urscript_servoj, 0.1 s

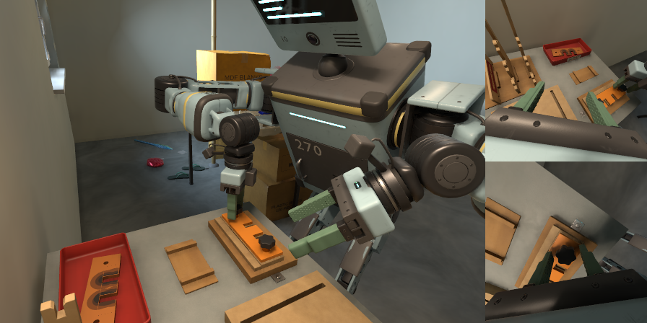R joints 124 24 -97 120 -90 84 154, 388 -56 61, 1 -1 -100, -84 -54 0, 50. L joints 106 75 -67 131 -94 46 7, 492 209 195, 52 -61 -60, -76 -64 -1, 80. Torso joints 355. Base. Camera 800 417 453, -62 -68 -38, -75 66 4
servoj([2.1705, 0.4236, -1.6881, 2.1027, -1.5762, 1.4715, 2.6811]) # right
rq_move(138) # right
servoj([1.8431, 1.3100, -1.1619, 2.2801, -1.6348, 0.8030, 0.1211]) # left
rq_move(69) # left
set_torso([0.355])
set_base([0.000, 0.000, 0.0000])

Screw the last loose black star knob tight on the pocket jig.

servoj([2.1705, 0.4243, -1.6878, 2.1037, -1.5771, 1.4706, 2.6934]) # right
rq_move(139) # right
set_base([0.000, 0.000, 0.0002])
